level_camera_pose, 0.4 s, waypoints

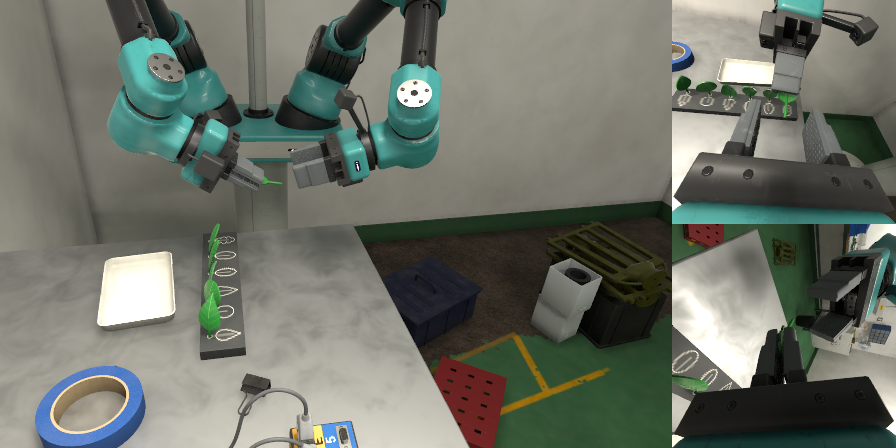R -116 353 735, 85 52 11, 52 -86 5, 5. L -40 335 744, -95 28 -13, -14 -1 99, 48. Camera 504, 3 51 86, 100 -5 0
R471588434585552511552414505005 L490584436405528487486499599048

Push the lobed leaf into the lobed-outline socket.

R462590435543590505589457515000 L495583437406529481480500598094
